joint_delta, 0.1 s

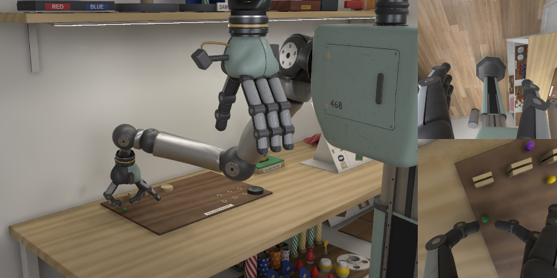R joints 13 23 51 78 -27 -97 152, 388 -697 32, -3 -17 -99, -100 1 2, 24, tips 0 -22 129, 23 102 129, 0 20 131, -23 102 129. L joints 145 21 -119 104 -71 47 -102, 476 100 448, 0 0 -100, 0 -100 0, 126, tips 0 76 145, 23 -74 147, 0 -74 147, -23 -74 147. Torso joints 775. Base. Camera 911 734 634, -49 -84 -25, -87 50 0

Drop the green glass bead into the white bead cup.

R499501499498501503500501t500500500i500500500m500500499r500500500 B500500500
